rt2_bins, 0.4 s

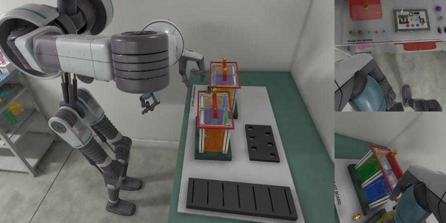R 540 37 1062, 18 -19 -96, 83 56 4, 30, tips 21 23 154, 22 92 155, 9 55 93. L 235 135 776, -56 -50 -66, -69 -16 71, 0, tips 30 -55 100, 26 -60 154, 8 -54 93. Base. Camera 600 -828 1635, -17 74 -65, 98 16 -7

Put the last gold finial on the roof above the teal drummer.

0 121 137 87 115 116 164 197 128 130 128 128 127 128 128 128 127 128 128 128 128 128 128 255 128 128 128 128 128 128 128 128 128 128 128 128
